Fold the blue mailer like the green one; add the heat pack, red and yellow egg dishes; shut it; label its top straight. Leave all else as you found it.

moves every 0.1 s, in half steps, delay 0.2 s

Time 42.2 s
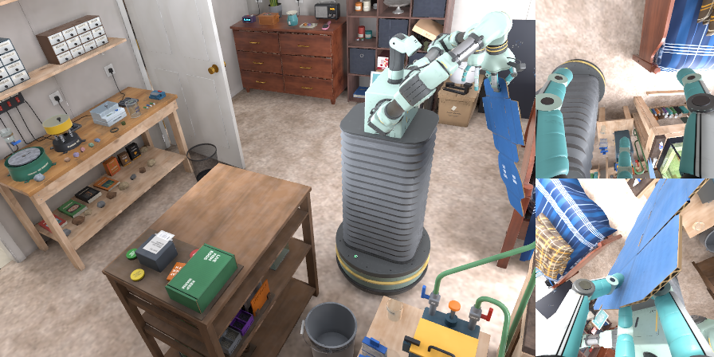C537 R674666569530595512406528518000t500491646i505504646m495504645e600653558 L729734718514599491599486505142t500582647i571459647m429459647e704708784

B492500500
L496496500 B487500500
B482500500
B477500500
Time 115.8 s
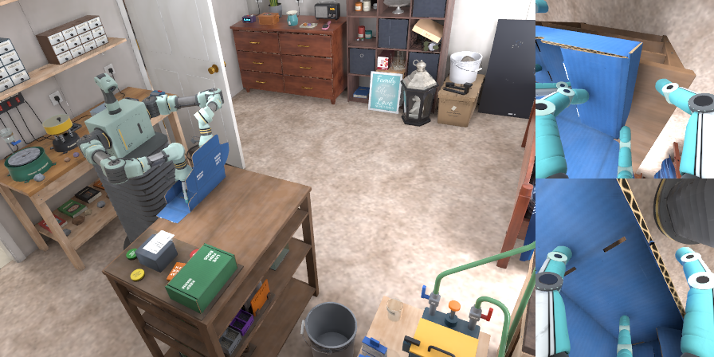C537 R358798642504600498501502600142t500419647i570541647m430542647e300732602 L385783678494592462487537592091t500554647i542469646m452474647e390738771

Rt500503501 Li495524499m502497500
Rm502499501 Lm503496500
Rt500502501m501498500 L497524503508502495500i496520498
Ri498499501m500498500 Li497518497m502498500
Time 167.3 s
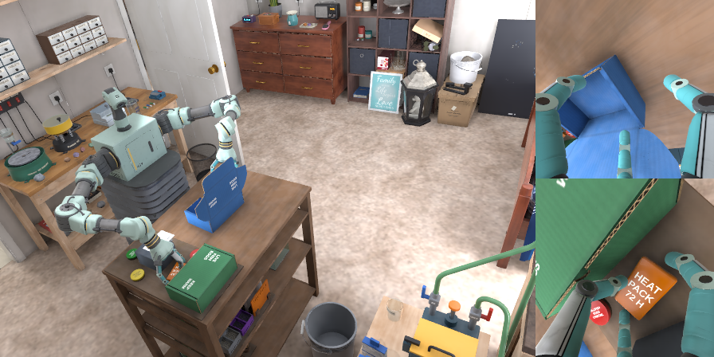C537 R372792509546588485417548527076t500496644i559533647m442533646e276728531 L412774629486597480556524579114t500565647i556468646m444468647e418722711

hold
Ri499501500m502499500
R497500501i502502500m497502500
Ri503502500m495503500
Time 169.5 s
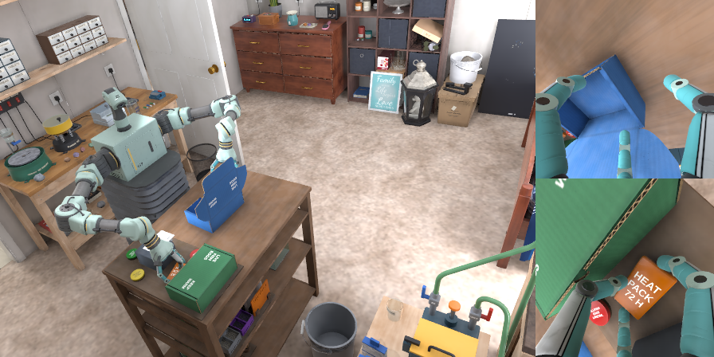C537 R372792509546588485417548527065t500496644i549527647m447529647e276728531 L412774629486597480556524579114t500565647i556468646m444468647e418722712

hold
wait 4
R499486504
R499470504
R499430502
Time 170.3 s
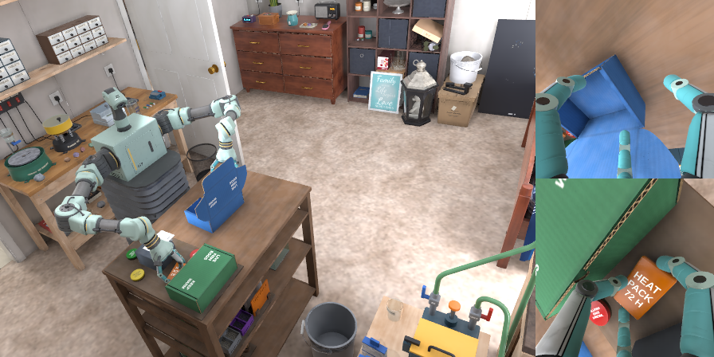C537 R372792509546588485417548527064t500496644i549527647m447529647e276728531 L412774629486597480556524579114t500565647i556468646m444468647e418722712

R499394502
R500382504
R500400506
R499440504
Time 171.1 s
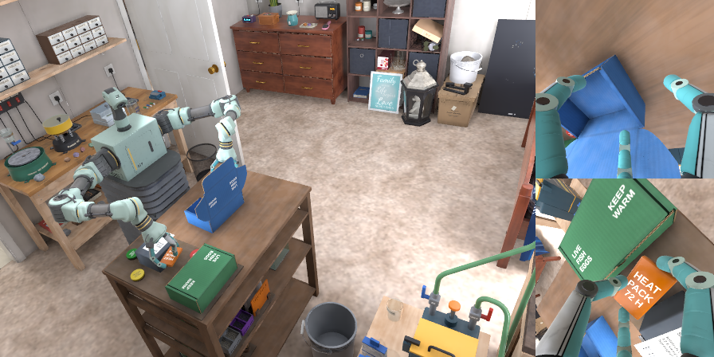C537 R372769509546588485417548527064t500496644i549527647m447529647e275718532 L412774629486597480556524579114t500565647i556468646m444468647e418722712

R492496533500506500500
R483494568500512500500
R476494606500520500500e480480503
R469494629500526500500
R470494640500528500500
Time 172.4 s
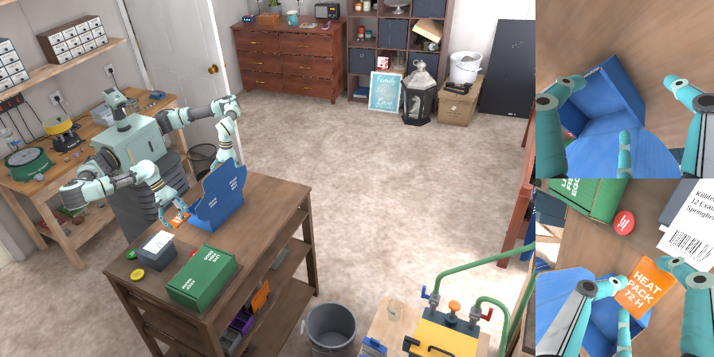C537 R374768564540587472428549550064t500496644i549527647m447529647e298705541 L412774629486597480556524579114t500565647i556468646m444468647e418722711

R589502612
R589500612
R586504608
R569522589
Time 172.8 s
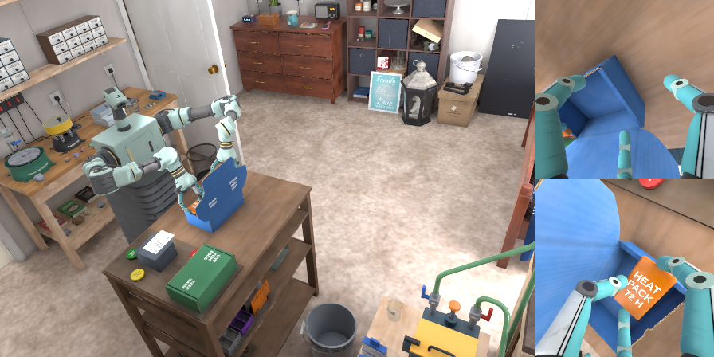C537 R391769585539588473428548550064t500496644i549527647m447529647e322704555 L412774630486597480556524579114t500565647i556468646m444468647e418722712

R551544564
R528570534
R514584514
R503582503
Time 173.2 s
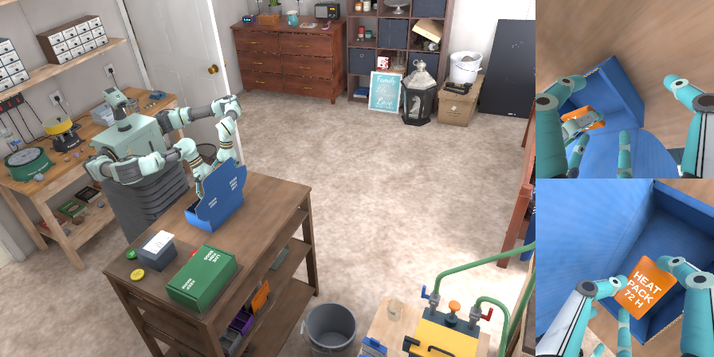C537 R404775601539588472428548550064t500496644i549527647m447529647e336710566 L412774630486597480556524579114t500565647i556468646m444468647e418722712

R499570502
R497546501
R497528501
R497512501
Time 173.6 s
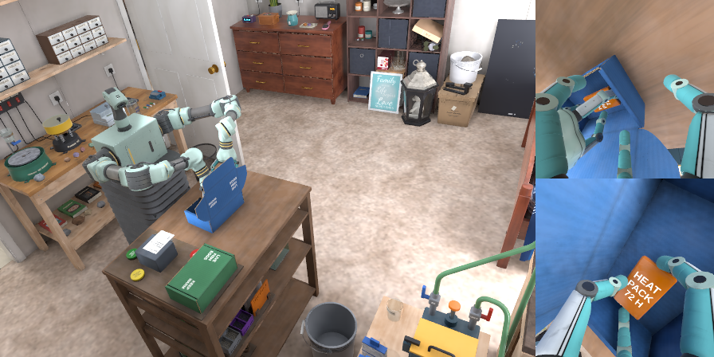C537 R405790602539588473428548550064t500496644i549527647m447529647e339719567 L412774630486597480556524579114t500565647i556468646m444468647e418722712

hold
hold
hold
hold
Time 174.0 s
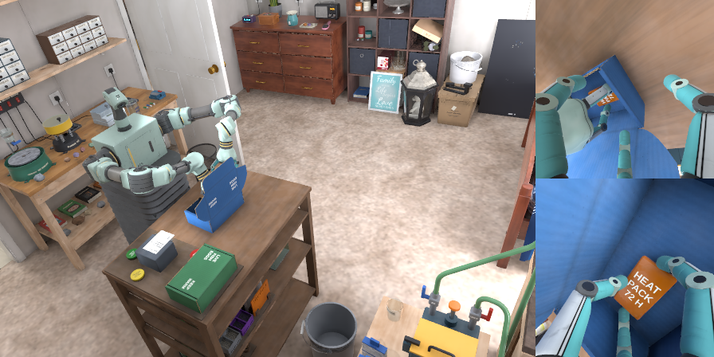C537 R405793603540588473428548550064t500496644i549527647m447529647e339721567 L412774630486597480556524579114t500565647i556468646m444468647e418722712

hold
R498496495
R496496494
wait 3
Ri506504499m495503499
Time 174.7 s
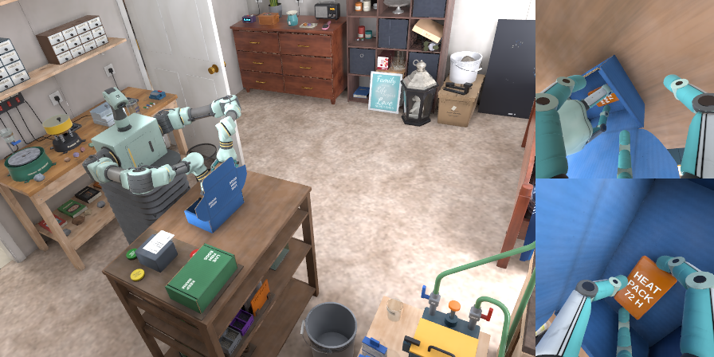C537 R405793602540588473428548550064t500496644i549527647m447529647e339720566 L412774630486597480556524579114t500565647i556468646m444468647e418722712

Ri507504499m494503499
Ri507504499m494504499
Ri505503499
Ri503502500m499502500
Ri502502500m500501501
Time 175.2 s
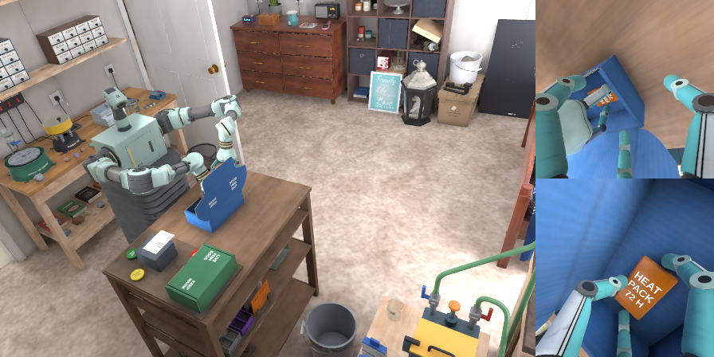C537 R405793602540588473428548550075t500496644i556532646m441533646e339720566 L412774630486597480556524579114t500565647i556468646m444468647e418722712

hold
Ri502502500m501500501
hold
Ri501501500m502500500
hold
Ri501501500m503501500
Ri501502500
R498490499m501501500
R498476499m499501500
R496446499i500501500
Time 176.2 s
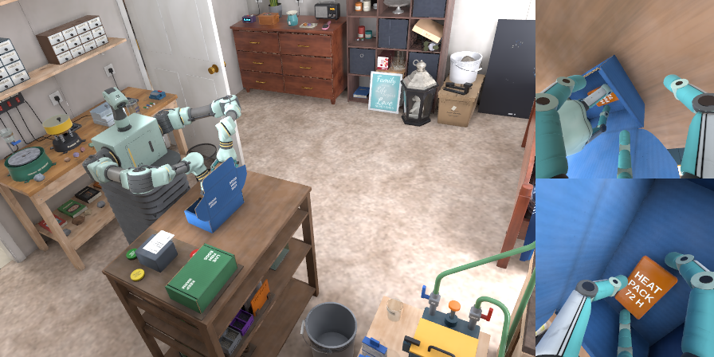C537 R405793602539588473428548550076t500496644i558534647m444534647e339720566 L412774630486597480556524579114t500565647i556468646m444468647e418722712

R494412500i500499500m498500500
R492394499
R492398497
R494424498
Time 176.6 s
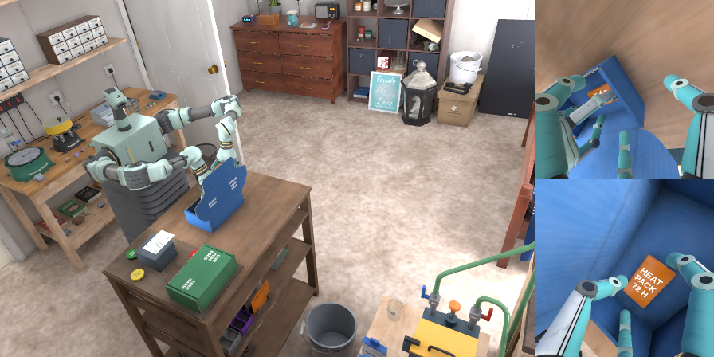C537 R405779602540588473428548550077t500496644i559534647m442534647e336711566 L412774630486597480556524579114t500565647i556468646m444468647e418722712

R496460499
hold
R498498499
hold
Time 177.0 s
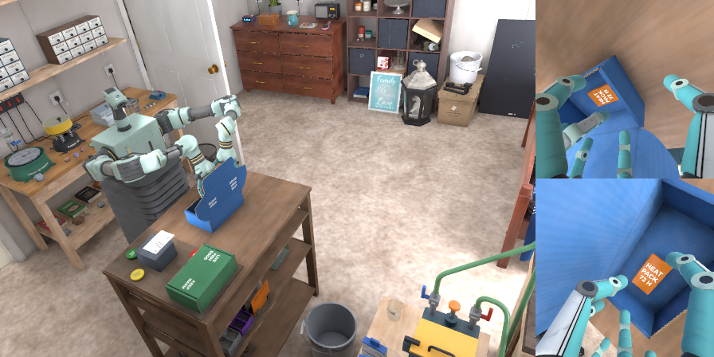C537 R404770602540588473428548550077t500496644i559534647m442534647e334705566 L412774630486597480556524579114t500565647i556468646m444468647e418722712

R493496495t500486503i478487500m521487500
R477496477t500464503i480489500m519489500
R455494449t500467502e456492456
R431494421
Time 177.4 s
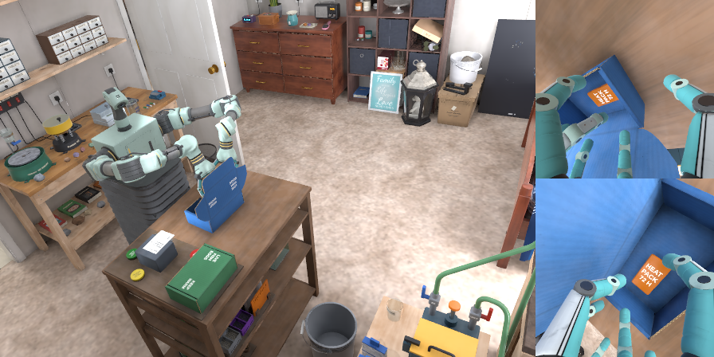C537 R403770600540588473428548550064t500482647i544525647m455526647e333705565 L412774630486597480556524579114t500565647i556468646m444468647e418722712

R414494402t500487499
R407494393t500493499
R406494391
R408494391
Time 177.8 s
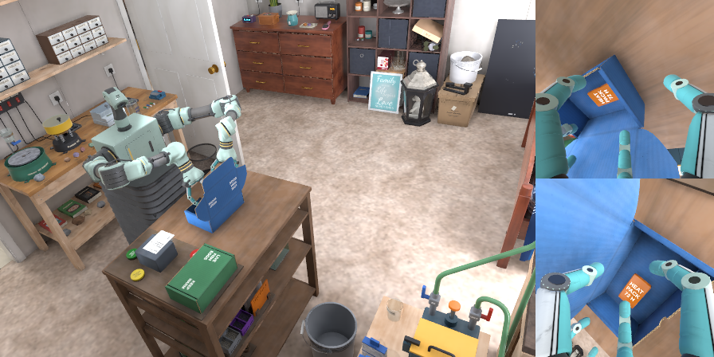C537 R389769583540588473428548550074t500457647i539523647m460523647e317704551 L412774630486597480556524579114t500565647i556468646m444468647e418722712

R409494394
R418494399504506501500
R433496405508514503500
R463498414518528504500
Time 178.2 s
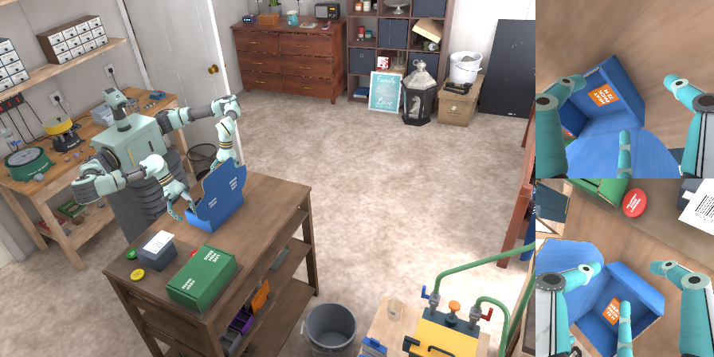C537 R374768565540588473428548550075t500455646i539523647m460523647e298706541 L412774630486597480556524579114t500565647i556468646m444468647e418722712

R493500425528542506500e480516491
R519504437535556509500e523510502
R535506445536566511500
R542508449535570515500
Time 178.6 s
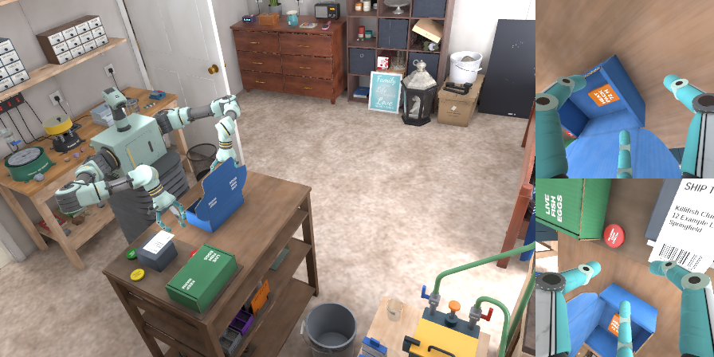C537 R368769549533592478439538570075t500455646i539523647m461523647e284710535 L412774629486597480556524579114t500565647i556468646m444468647e418722712

R545506448532572516500
R545506448529574519500
R542504449527574520500
R537504456521564518500
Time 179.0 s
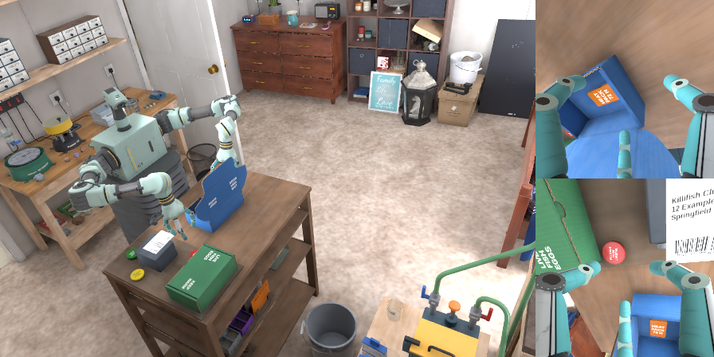C537 R377771538513599491481511598075t500455646i539523647m461523647e299711539 L412774629486597480556524579114t500565647i556468646m444468647e418722712

R528502464513550516500
R516502478507530509500
hold
hold
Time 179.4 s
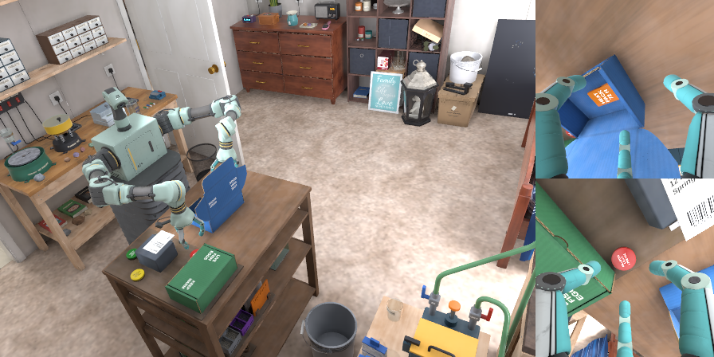C537 R383772531500600500515500599075t500455646i539523647m461523647e313713545 L412774629486597480556524579114t500565647i556468646m444468647e418722712

hold
hold
R497520501
R497546503
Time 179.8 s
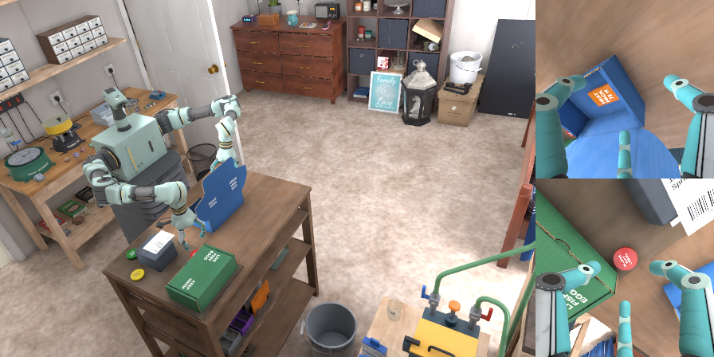C537 R383772531500600501516500599075t500455646i539523647m461523647e313713545 L412774630486597480556524579114t500565647i556468646m444468647e418722712

R495574502
R495586502
R495584502
R496568505
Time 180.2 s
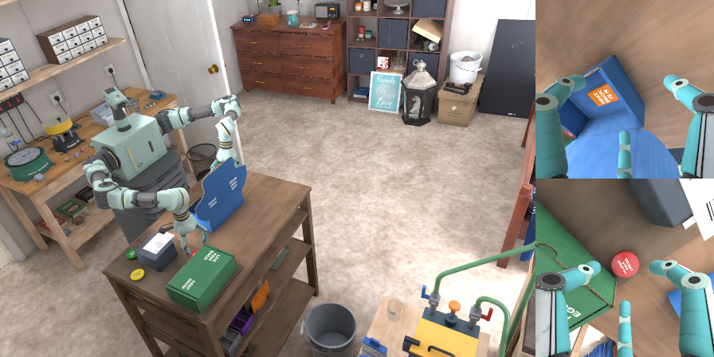C537 R383782531500600500516500599075t500455646i539523647m461523647e313717544 L412774630486597480556524579114t500565647i556468646m444468647e418722712

R497546503
R497530503
R497514501
hold
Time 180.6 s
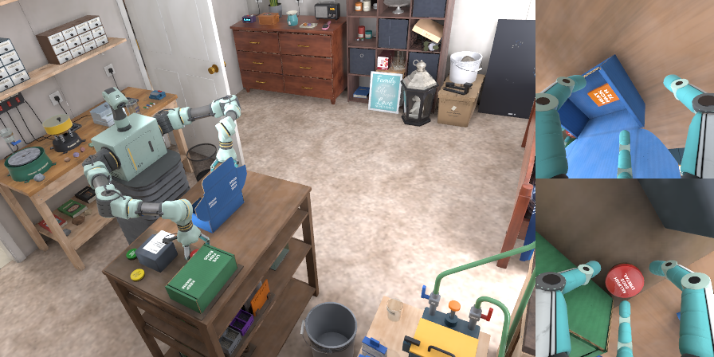C537 R382795531500600500516500599075t500455646i539523647m461523647e313726543 L412774629486597480556524579114t500565647i556468646m444468647e418722712

hold
Rt500505500i496497500m504497500
hold
R497500501t500505500m504497500
Rt500505500i496498500m505498500
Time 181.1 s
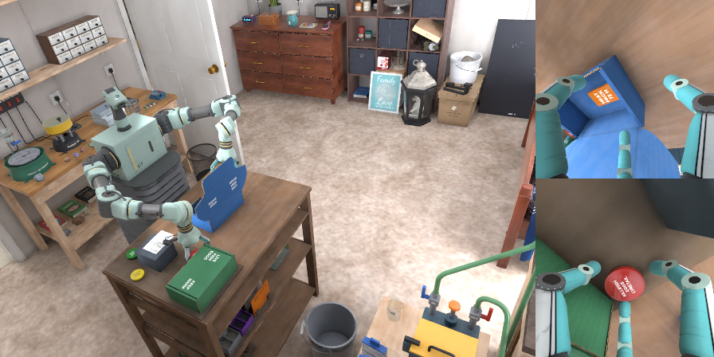C537 R382796531500600501516499599072t500457646i539522647m461522647e313727543 L412774630486597480556524579114t500565647i556468646m444468647e418722712

Rt500505500i495498500m505498500
Rt500505500m505498500
Rt500505500i495498500m504497500
Rt500505500i495497500m504497500
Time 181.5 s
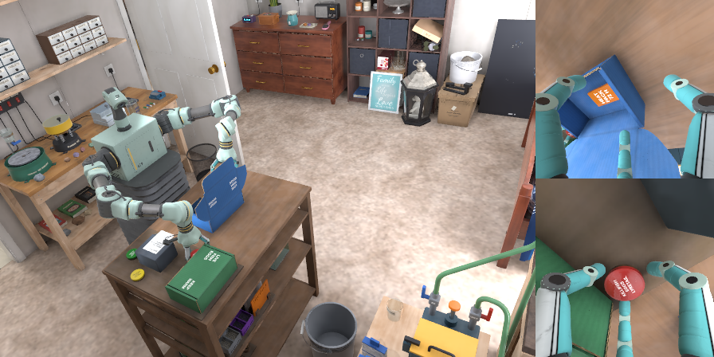C537 R382796531500600501516499599062t500464646i535520647m465520647e313727543 L412774630486597480556524579114t500565647i556468646m444468647e418722712

Rt500505500m505497500
Rt500499500i495497500m501500500
Rt500499500i495497500
hold
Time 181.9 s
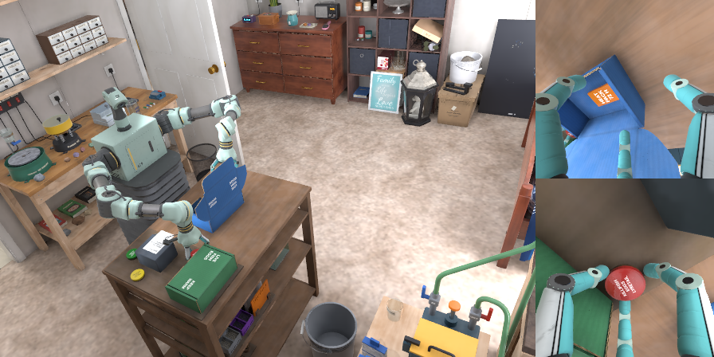C537 R383796531500600501516499599054t500468647i531518647m468519647e313727543 L412774630486597480556524579114t500565647i556468646m444468647e418722712

Ri495497500
Rt500502499i497498499m503498499
Rt500507498i492495497m509495497
Rt500511497i487493495m514492496
R497496501t500512497i486492495m515491496
R497490501t500511497
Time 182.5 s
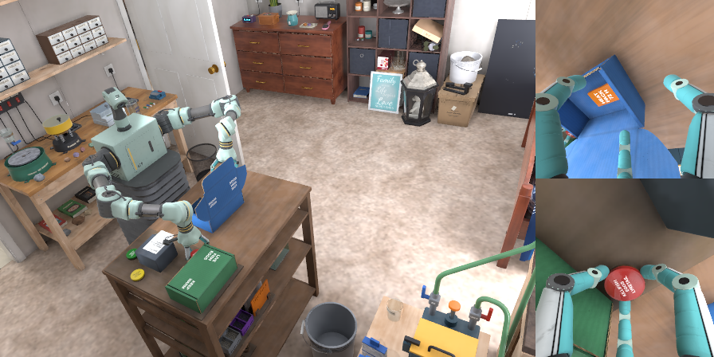C537 R382796531500600501516499599051t500468646i528516646m468518646e313727543 L412774630486597480556524579114t500565647i556468646m444468647e418722712

R497472501
R497446501
R497424503
R497408503
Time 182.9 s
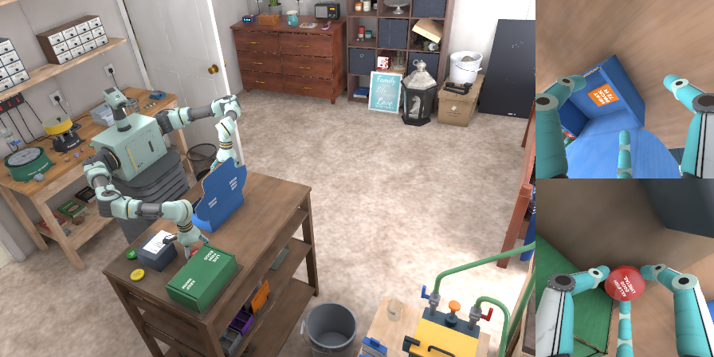C537 R382792531500600500516500599050t500469646i527516646m469518646e313724543 L412774629486597480556524579114t500565647i556468646m444468647e418722712

R499408504
R499418502
R499444504
R497470501
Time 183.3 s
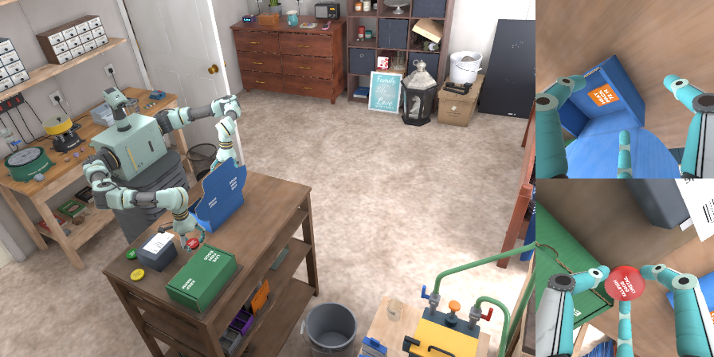C537 R382776531500600500516500599050t500469646i527516646m469518646e312715544 L412774630486597480556524579114t500565647i556468646m444468647e418722712

hold
hold
hold
R497498503
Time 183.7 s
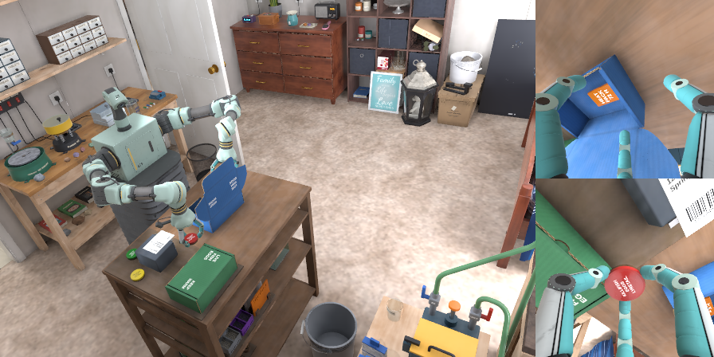C537 R382772531500600500516500599050t500469646i527516646m469518646e313713545 L412774630486597480556524579114t500565647i556468646m444468647e418722712

hold
R484498513500492500500
R463498531500478500500
R438496554500460500500
R414496573500444500500
R409496586500436500500
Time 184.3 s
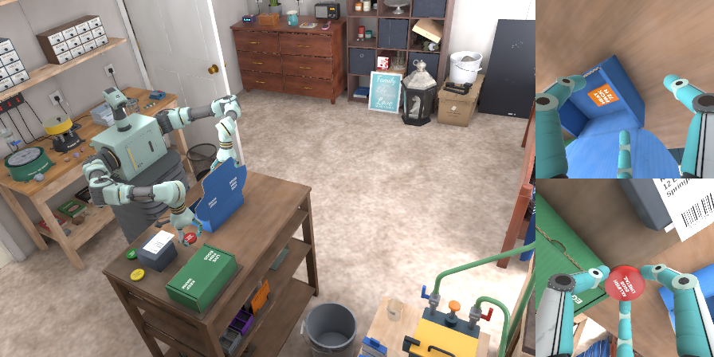C537 R379773534500600500508500600050t500469646i527516646m469518646e306712542 L412774630486597480556524579114t500565647i556468646m444468647e418722712

R419498592500438500500
R454500596502450501500
R498502599502466501500
R540502600502480501500
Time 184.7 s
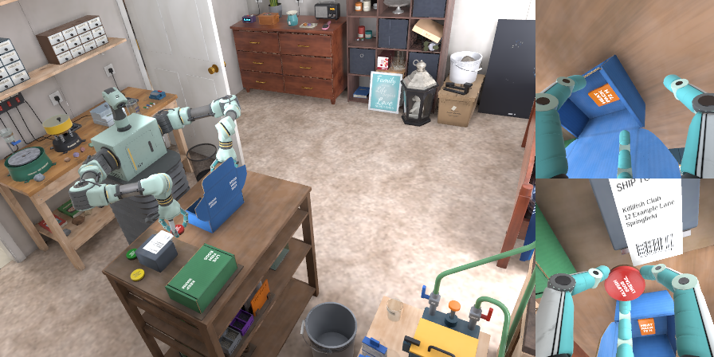C537 R363772550501600499469501595050t500469646i527516646m469518646e293710537 L412774630486597480556524579114t500565647i556468646m444468647e418722712

R569502602
R584504601
R588506603
R576518588
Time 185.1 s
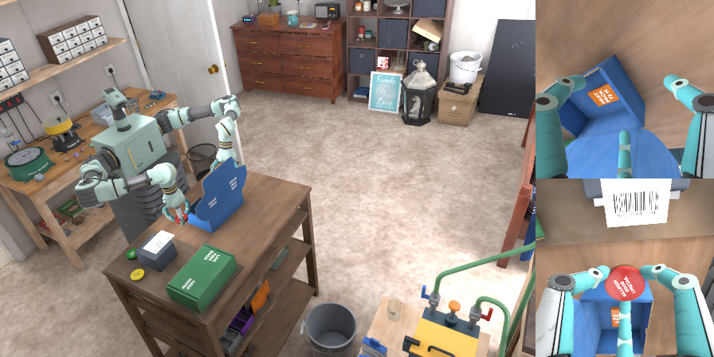C537 R371773569500600500457500590050t500469646i527516646m469518646e308710543 L412774629486597480556524579114t500565647i556468646m444468647e418722711

R556540563
R534564536i486494495m515492495
R515582516
R506584507
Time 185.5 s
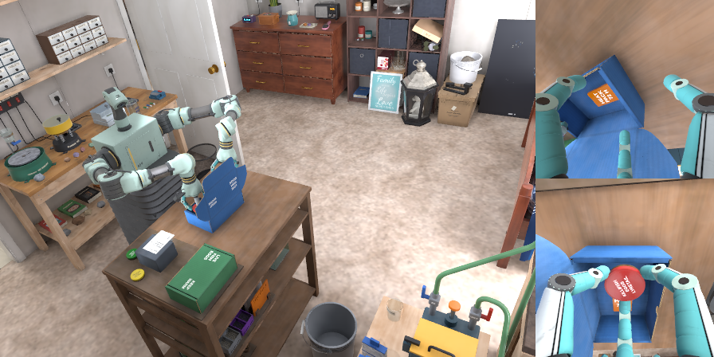C537 R385779584500600500457500591050t500469646i527516646m469518646e323715552 L412774630486597480556524579114t500565647i556468646m444468647e418722712

R501572503
R499552502
R497534501
R497518501
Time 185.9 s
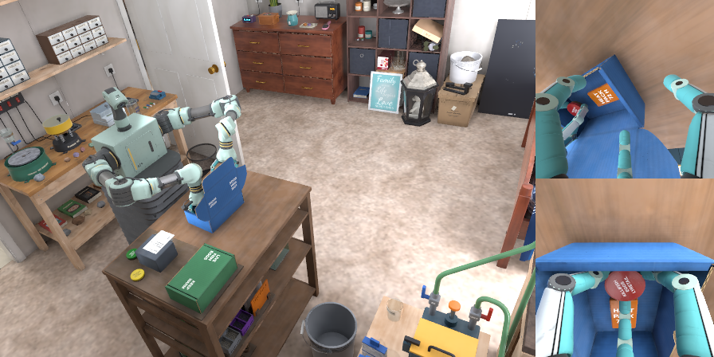C537 R386793585500600500458500591050t500469646i527516646m469518646e325722552 L412774630486597480556524579114t500565647i556468646m444468647e418722712

hold
R498500499
hold
hold
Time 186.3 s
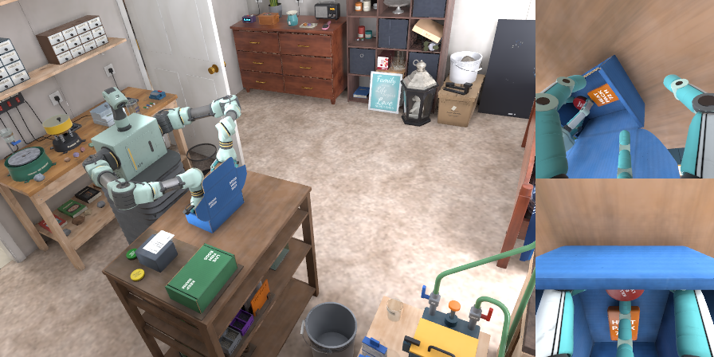C537 R387797585500600500458500591050t500469646i527516646m469519646e325726551 L412774630486597480556524579114t500565647i556468646m444468647e418722712

Rt500505498i493497498m507496498
Rt500499500i499500500m500499500
Rt500498500i501501500m499501500
Rt500497500i503501500m498501500
Rt500497500i504502500m497502500
Rt500491500i508505500m493504500
Rt500487500i512507500m489506500
Rt500486500i513507500m489506500
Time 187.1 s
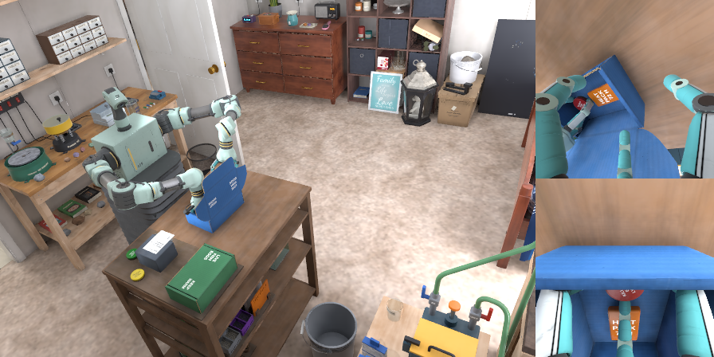C537 R387797585500600500458500591056t500466646i530517646m467519646e326726551 L412774630486597480556524579114t500565647i556468646m444468647e418722712

Rt500489500i511506501m490506501
Ri508504501
R496492500t500502500i503502501m500500501
R496480500t500505500i495497500m506496500
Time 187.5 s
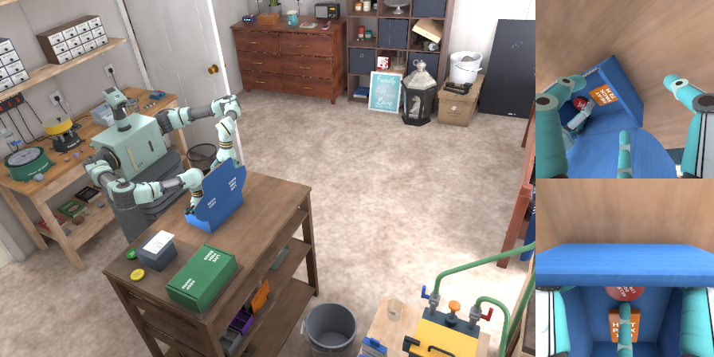C537 R387797585500600500458500591082t500450646i540524646m457525646e326726551 L412774630486597480556524579114t500565647i556468646m444468647e418722712

R496452499t500510499i487492498m513492498
R496418499t500512499i482490497m516490497
R488396493t500500501i501500500m500499500
R476392483t500496501i507504502m495503501
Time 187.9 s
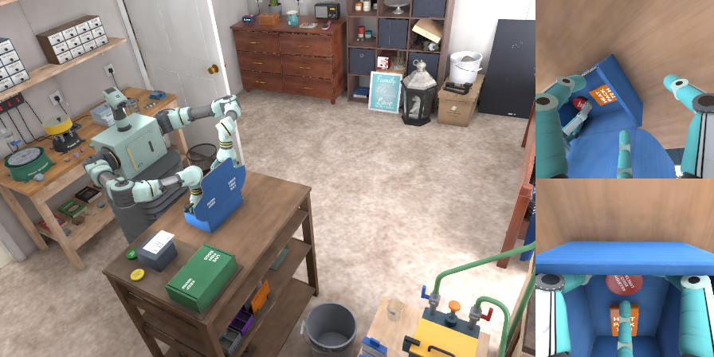C537 R387790585500600500458500591062t500459646i532518645m466519645e325721552 L412774630486597480556524579114t500565647i556468646m444468647e418722712

R455416460
R428450429
R406478403i502501500
R397490392499502502500
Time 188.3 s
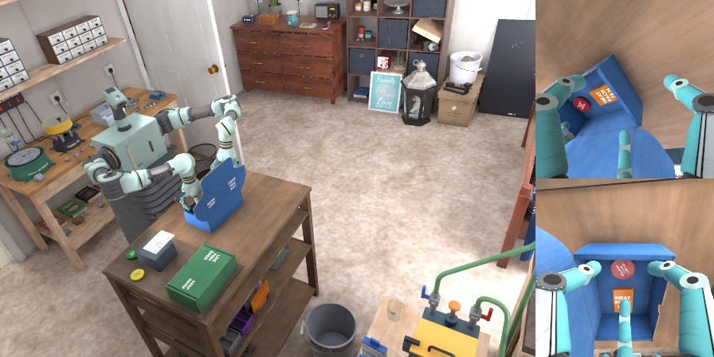C537 R381775580501600500457500590072t500455647i538522647m462522646e319712550 L412774630486597480556524579114t500565647i556468646m444468647e418722712

R397492392499510502500
R401492393499524502500
R405494393500542500500
R408496390500558500500
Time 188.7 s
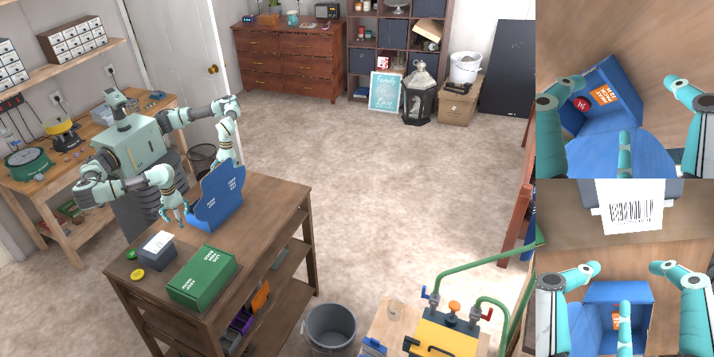C537 R360773557500600500464500593074t500455647i539522647m462522646e293711537 L412774629486597480556524579114t500565647i556468646m444468647e418722712

R410498386500568500500m499500500
R411498384499572502500e412512489
R411498384499574502500e421510494
R412496387499574502500
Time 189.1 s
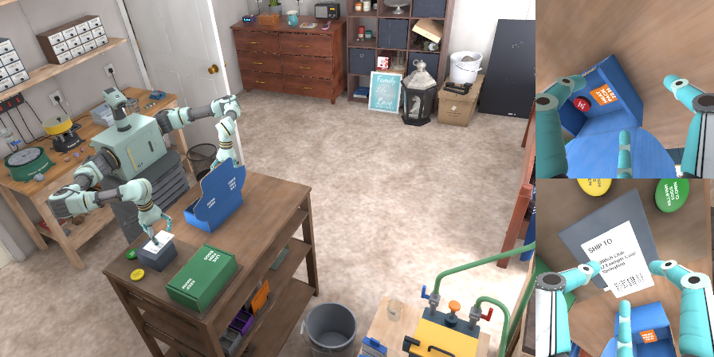C537 R345772538501600501498499600074t500455647i539522647m462522646e277713533 L412774629486597480556524579114t500565647i556468646m444468647e418722712

R418496398497568501500
R430496412497558501500
R452498440497540501500
R477498470500522500500
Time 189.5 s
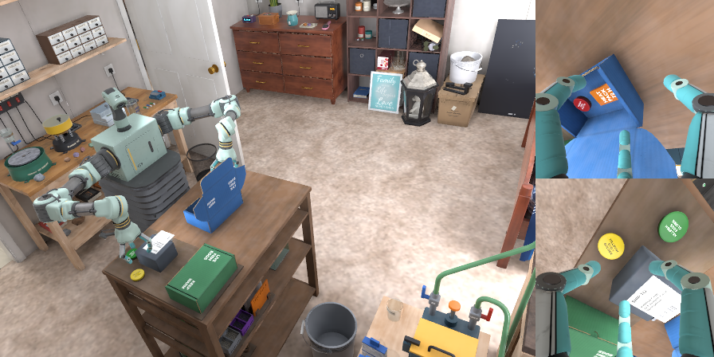C537 R329772517500600500543499590074t500455647i539522647m461522646e261716532 L412774629486597480556524579114t500565647i556468646m444468647e418722712

R494496493
hold
hold
hold
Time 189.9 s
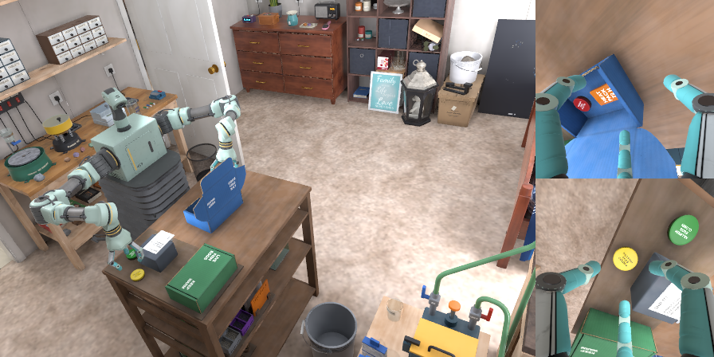C537 R325773511500600501556499583074t500455647i539522647m461522646e257717533 L412774629486597480556524579114t500565647i556468646m444468647e418722712

hold
R500496504
R502496507
hold
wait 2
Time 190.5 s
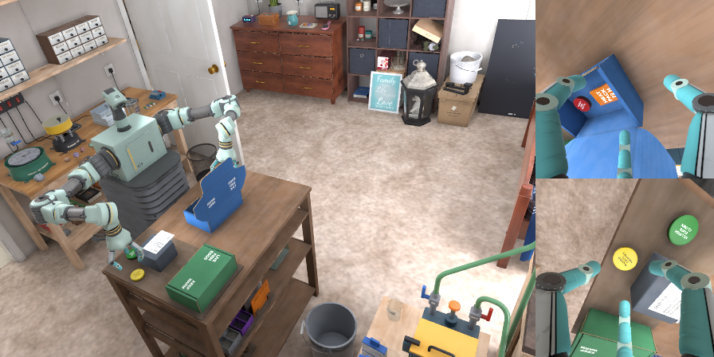C537 R325772511500600500556500583074t500455647i539522647m461522646e257717533 L412774629486597480556524579114t500565647i556468646m444468647e418722711

R499520504
R499546504
R497574501
R497586501
